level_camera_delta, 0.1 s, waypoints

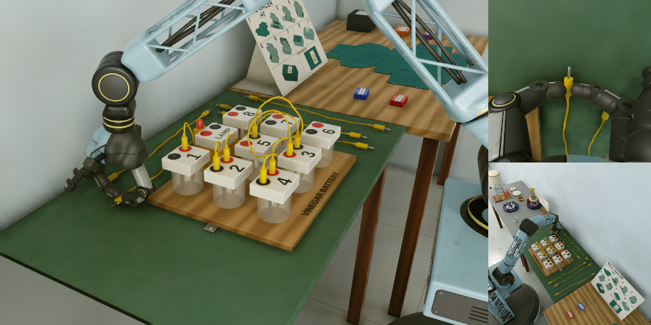R -265 584 870, -11 99 5, -90 -12 43, 5, tips 0 -17 157, 30 112 167, 0 11 160, -30 112 167. Base. Camera 598, 0 50 87, 100 0 0

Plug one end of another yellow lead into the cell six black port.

R503408500500500500495t500504498i500491505m500491495r500491505 B500500500
